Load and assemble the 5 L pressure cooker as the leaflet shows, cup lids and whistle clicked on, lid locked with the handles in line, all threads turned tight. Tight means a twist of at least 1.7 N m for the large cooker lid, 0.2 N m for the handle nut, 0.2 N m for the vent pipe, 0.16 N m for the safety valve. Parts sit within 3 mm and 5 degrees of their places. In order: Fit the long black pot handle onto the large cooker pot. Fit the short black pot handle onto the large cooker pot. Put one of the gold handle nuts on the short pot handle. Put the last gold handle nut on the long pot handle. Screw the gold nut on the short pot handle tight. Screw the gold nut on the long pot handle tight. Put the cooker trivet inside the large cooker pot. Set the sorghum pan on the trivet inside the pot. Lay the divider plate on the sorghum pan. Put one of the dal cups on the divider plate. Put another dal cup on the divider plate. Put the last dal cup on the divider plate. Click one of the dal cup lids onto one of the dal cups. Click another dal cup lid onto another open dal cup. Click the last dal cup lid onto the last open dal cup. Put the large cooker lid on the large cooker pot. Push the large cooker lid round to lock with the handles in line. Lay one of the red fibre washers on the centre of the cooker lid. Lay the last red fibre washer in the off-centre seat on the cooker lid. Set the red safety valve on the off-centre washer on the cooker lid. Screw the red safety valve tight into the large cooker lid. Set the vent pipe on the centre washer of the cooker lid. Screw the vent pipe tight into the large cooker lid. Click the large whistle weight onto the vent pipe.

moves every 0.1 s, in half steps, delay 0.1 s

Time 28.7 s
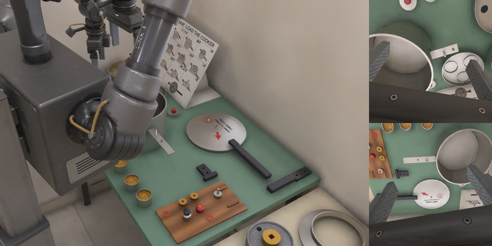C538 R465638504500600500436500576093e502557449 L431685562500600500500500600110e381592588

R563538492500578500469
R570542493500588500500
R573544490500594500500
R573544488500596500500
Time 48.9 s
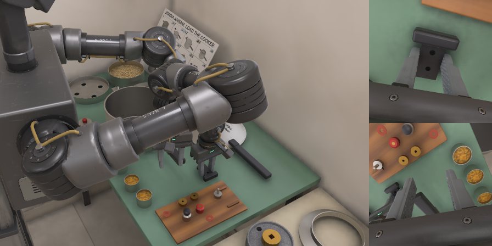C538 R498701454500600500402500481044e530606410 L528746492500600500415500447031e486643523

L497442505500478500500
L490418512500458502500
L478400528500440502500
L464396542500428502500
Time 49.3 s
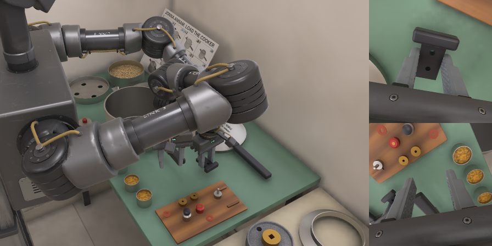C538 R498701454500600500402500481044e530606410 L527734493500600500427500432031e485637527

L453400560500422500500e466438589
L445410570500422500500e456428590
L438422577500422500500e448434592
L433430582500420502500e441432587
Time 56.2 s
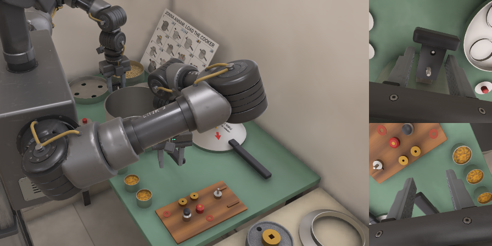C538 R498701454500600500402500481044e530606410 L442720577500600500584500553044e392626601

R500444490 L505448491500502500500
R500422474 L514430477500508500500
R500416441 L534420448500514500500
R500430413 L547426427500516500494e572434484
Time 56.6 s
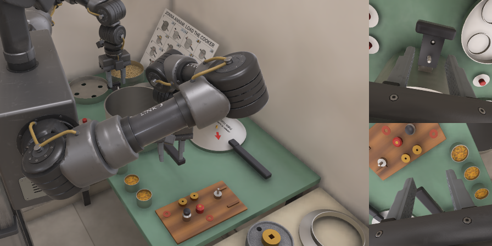C538 R498692453500600500402500481044e528599405 L443711576500600500585500552044e392623600

R503460420 L542450434500512500500
R506484448 L527472457500508500500
R506496473 L516490475
R503498481 L512496484498504500500
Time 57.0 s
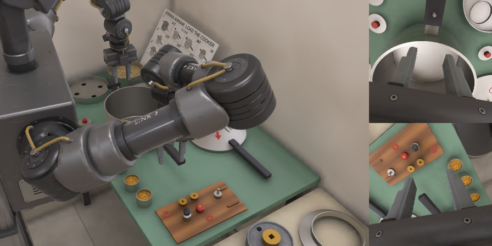C538 R498682438500600501402500481044e527592389 L451700564500600501590499544038e403613598

R504498477 L511494482
R507498470e495494472 L514490477500504500500
R509498468e491486469 L516488475500504500500
R506498473e483474472 L514490477500504500500
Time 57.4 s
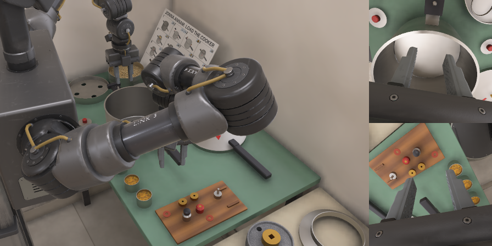C538 R499682434500600500402500481044e527592383 L453699561500600500590500543038e408611596

R501500480498498500500e455432487 L513492482500504500500
R503498479e414378504 L513492482500504500500
R516494463e381356505 L521490468500506500500
R529488442502502500500e389384488 L530486448500508500500
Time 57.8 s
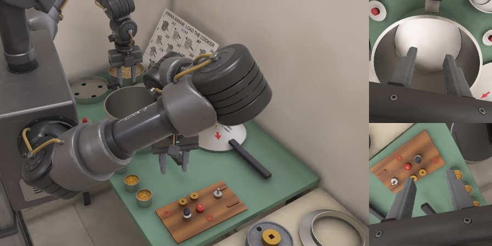C538 R500682429500600499402500480044e512572381 L456697556500600500592500540038e415607594

R537486429e428438455 L540482435500510500500
R542488424e480496414 L550482423500512500500
R552488420e514542378 L564482406500516500500
R551488427e522560377 L573486393500518500500
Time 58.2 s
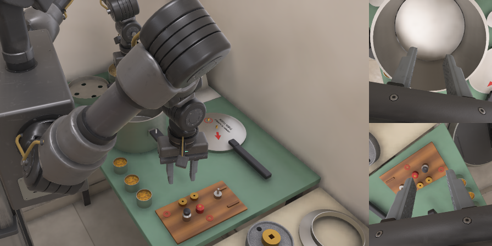C538 R506679418500600500402500480044e503565373 L463694545500600500594500534038e427603588

R540490445e519554408 L576488386500520500500
R523494466e513540445 L574494384500520500500
R510496486e508520476 L574500384498520500500
Re503508495 L575506388498518500500
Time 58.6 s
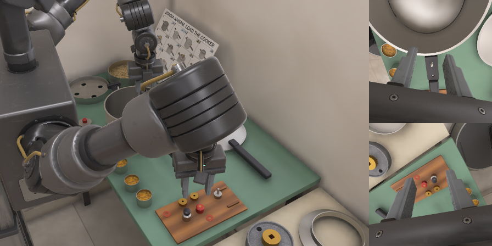C538 R514677406500600501402500480044e507575353 L477692523500600501598500522038e449597572

L575512388498518498500
L574518386500520498500
L574526384500520498500
L574534386500520498500e568526385
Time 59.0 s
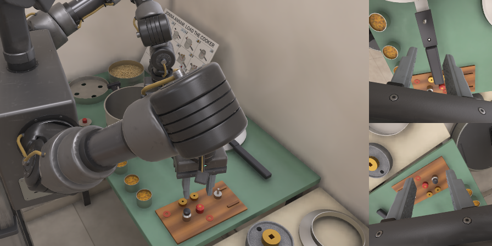C538 R514677406500600500402500480044e507576352 L491694501500600500600500509038e467599551

L571544393500518498500e558532387
L570554397500520498500
L565568404500520500500
L560584411500520498500
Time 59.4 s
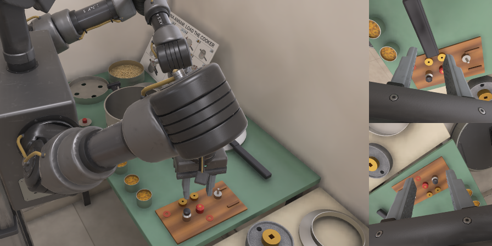C538 R514677406500600500402500480044e507576352 L505702479500600501600500496038e479606528

L551600427500518498500
L539608443500518498500
L529608465500516498500
L517594481500514498500e512586474
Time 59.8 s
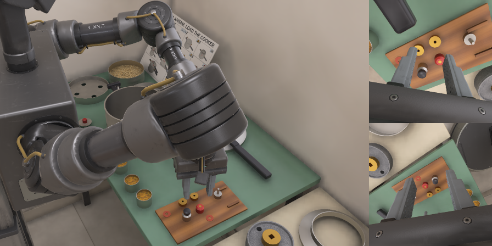C538 R514677406500600500402500480044e507576352 L515720464499600500599501483038e486621509

L509566494500510498500e507572495
L502540502e503550504
L501518504e503524506
hold
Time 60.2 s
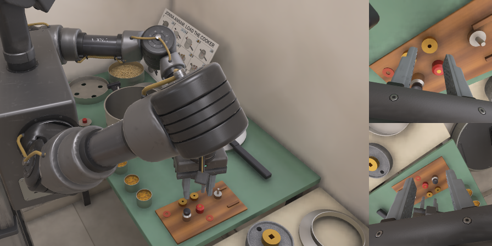C538 R514677406500600500402500480044e507576352 L517734461500600500597500476038e487635505

hold
hold
hold
L500500502
L500500502
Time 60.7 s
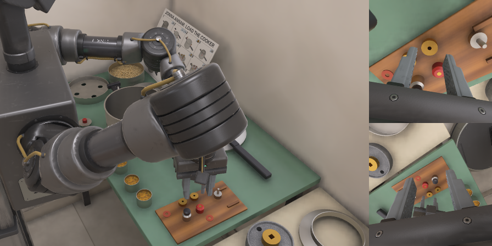C538 R514677406500600500402500480044e507576352 L517735461500600500597500476038e488636506

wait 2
L498510502
L498522502500502500500
L498536502
L498540500
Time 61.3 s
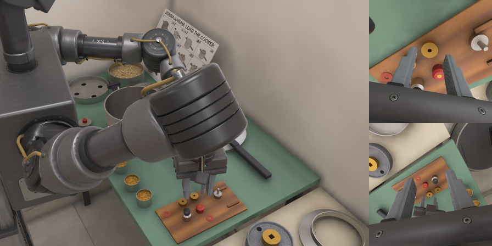C538 R514677406500600500402500480044e507576352 L517737461500600500597500476038e488637506

L498538500
L500530500
L500518500
hold
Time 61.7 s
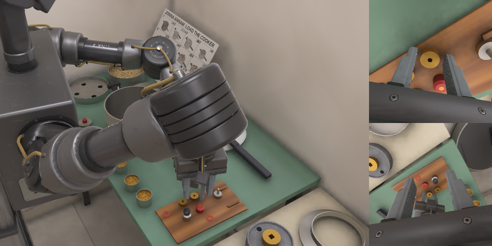C538 R514677406500600500402500480044e507576352 L517744461500600500597500475038e487643504

hold
L500498500500500500482
hold
hold
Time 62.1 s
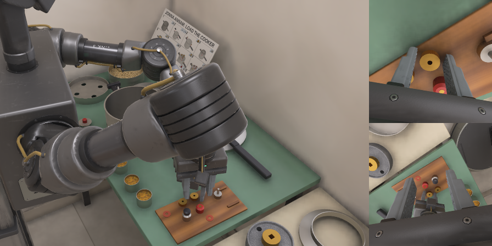C538 R514677406500600500402500480044e507576352 L517745461500600500597500475028e487643504

hold
L498500500
L498500500500500500493
L498500500500500500504
L500500500
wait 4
L500488500
L500472498
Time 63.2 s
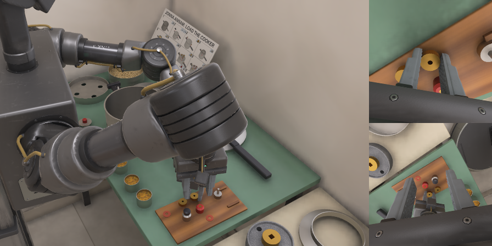C538 R514677406500600500402500480044e507576352 L517745461500600500597500475025e487643504

L501452492
L500436486
L498420488
L495408497
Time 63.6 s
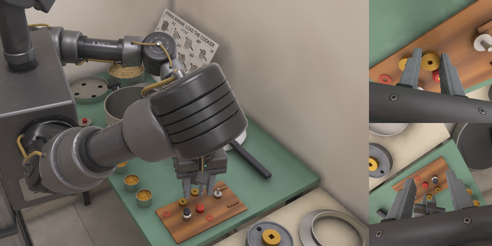C538 R514677406500600500402500480044e507576352 L517737460500600500597500475025e488638505

L492394511
L484386527
L469392548
L456408564e477422581
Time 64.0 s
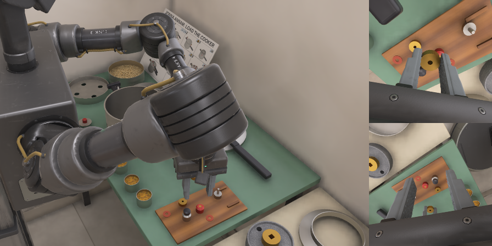C538 R514677406500600500402500480044e507576352 L515714462501600500597499475025e486621513

L443430584e469424592
L437452596e462440604
L430474605e460464612
L429490607e456482615
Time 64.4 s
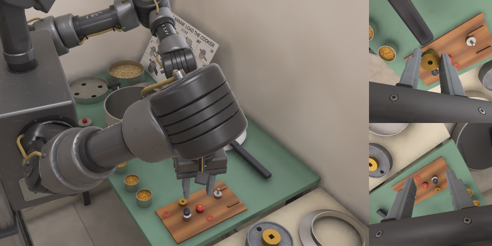C538 R514677406500600500402500480044e507576352 L505701478501600500597499475025e479609533

L427498611e450490614
L427502609e445496608
L429500607e438496605
L426500605e430498605
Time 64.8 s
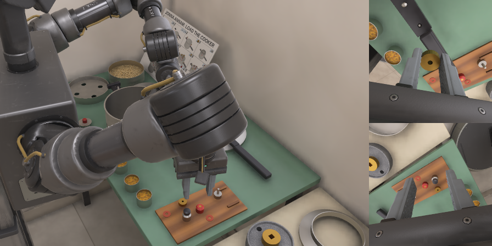C538 R514677406500600500402500480044e507576352 L491701500501600500597500475025e469607555

L429500607e422500602
L429502607e413502600
L430500605e406502593
L427500607e393506591
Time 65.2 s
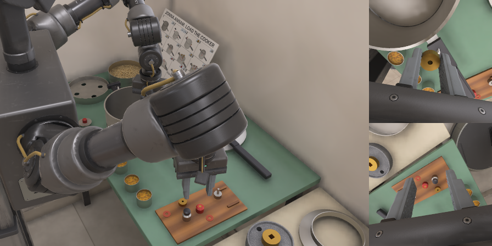C538 R514677406500600500402500480044e507576352 L477701521500600500597500475025e452608574

L428498605e385510586
L428500605e377514579
L431500607e373502564
L430502605e367504554
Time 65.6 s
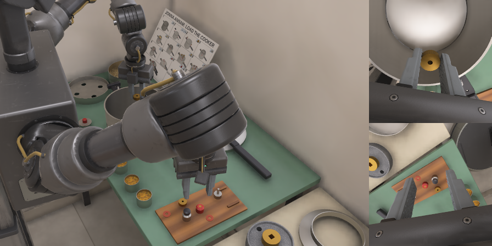C538 R514677406500600500402500480044e507576352 L465701539500600500597500475025e435609587

L430504605e364518547
L430510601e365536541
L438522591e385542529
L448530578500500502500
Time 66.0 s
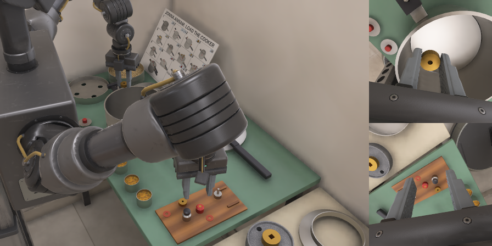C538 R514677406500600500402500480044e507576352 L451702560500600500597500475025e408613597

L466532554
L481526532
L494516511
L498506502
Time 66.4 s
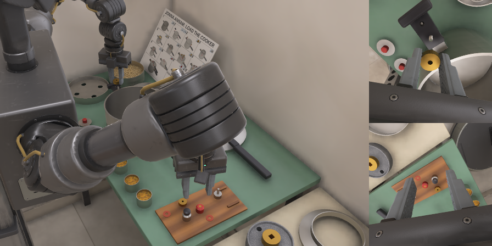C538 R514677406500600500402500480044e507576352 L444708571499600500597500475025e394620600

L500500500
hold
hold
L503506508
L504514513500500498500
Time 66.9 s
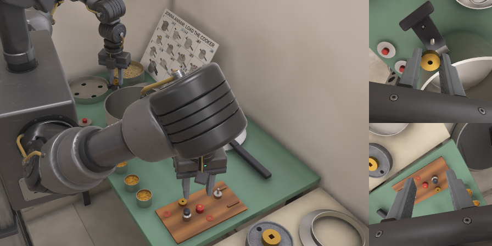C538 R514677406500600500402500480044e507576352 L443708572500600500597500475025e394621600

L505520515
L502522514
L502520510
L500516502
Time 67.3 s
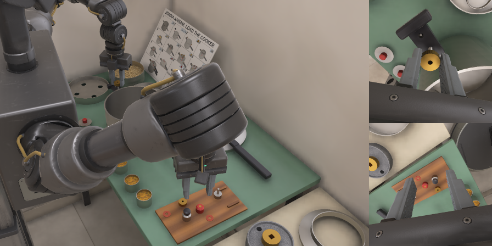C538 R514677406500600500402500480044e507576352 L444712575500600500597500475025e393623600

L502508500
hold
L500500500
hold
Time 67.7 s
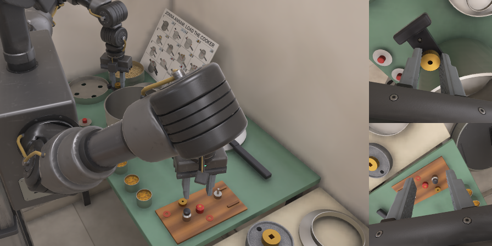C538 R514677406500600500402500480044e507576352 L444714575500600500597500475025e394624600

hold
hold
hold
L500500498
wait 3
L500508498
L500514498
L500514498
hold
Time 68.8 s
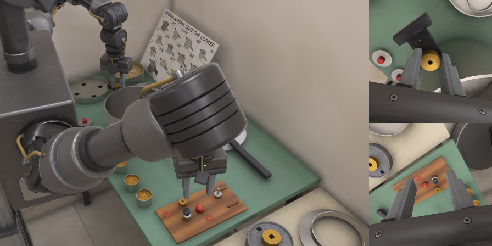C538 R514677406500600500402500480044e507576352 L444716575500600500597500475025e394625600

hold
hold
L500500498500498500510
L500500498500498500508
hold
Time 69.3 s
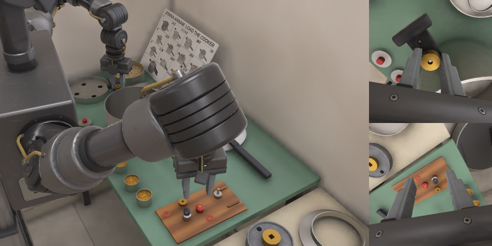C538 R514677406500600500402500480044e507576352 L444716575500600500597500476025e394625600

hold
hold
hold
L500486502
L500470502
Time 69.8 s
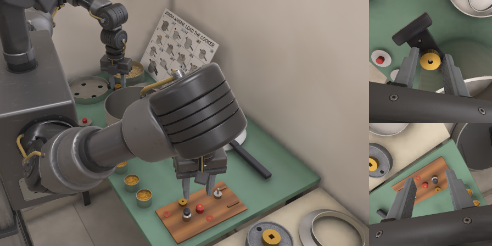C538 R514677406500600500402500480044e507576352 L444715575500600500597500476033e394625600

L500446500
L500432498e485468496
L500436498e491466493
L500454500
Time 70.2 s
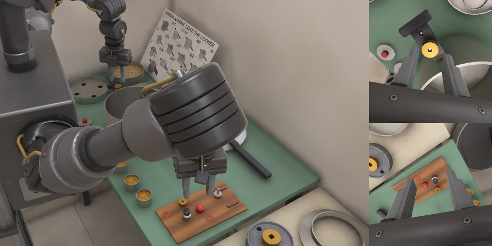C538 R514677406500600500402500480044e507576352 L444705575501600500597499476033e392621600

L500478500
L500492502
hold
L500500500
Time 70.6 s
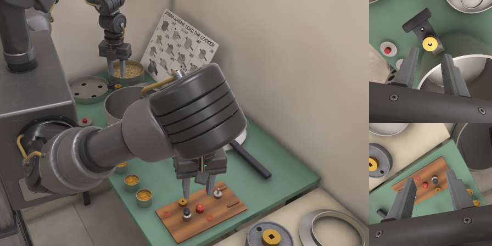C538 R514677406500600500402500480044e507576352 L444701575500600500597500476033e391618599

hold
B497500505
B490500519
L496500501 B482499536
R492496501 B477499546
